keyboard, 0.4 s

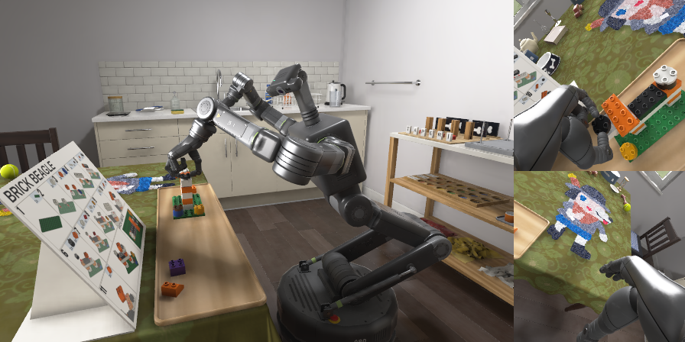R -162 197 1430, 0 100 0, -99 0 -13, 96, tips 15 -12 123, 21 106 124, 4 106 125, -13 107 122, -28 104 102. L -222 279 932, 4 100 2, 99 -5 9, 15, tips 17 -25 107, 18 -66 108, 6 -45 62, -10 -43 56, -22 -41 51. Base. Camera 403, 0 27 96, 100 2 0

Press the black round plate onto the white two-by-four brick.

L> d3 f2 w1 x15
